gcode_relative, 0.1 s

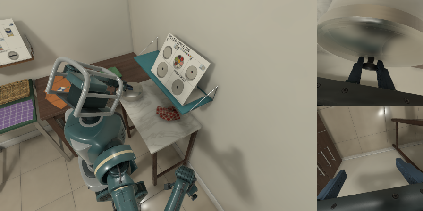R 301 -389 203, 17 1 -99, 0 100 1, 110. L 406 542 81, 77 1 -64, 0 100 1, 29. Base. Camera 46 -544 1084, 34 58 -74, 86 -50 1

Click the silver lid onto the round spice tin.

T2 G91 G1 X0.3 Y-0.3 Z-2.0 A0.0 B0.0 C0.0 S0.5
